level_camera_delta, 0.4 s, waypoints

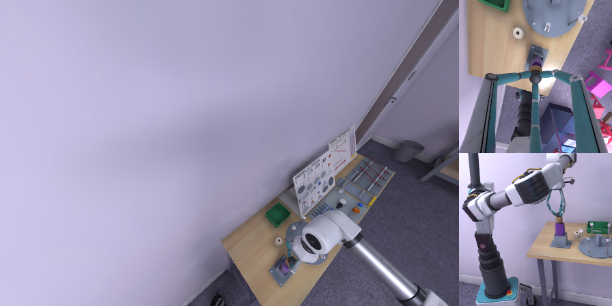R 261 768 164, 0 100 0, 42 0 -91, 21, tips 0 -17 198, 14 9 199, -15 8 199. Base. Camera 968, 0 68 73, 100 1 0

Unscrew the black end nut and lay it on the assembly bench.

R499499500500391500486t500517494i478484490m524488490 B500500500
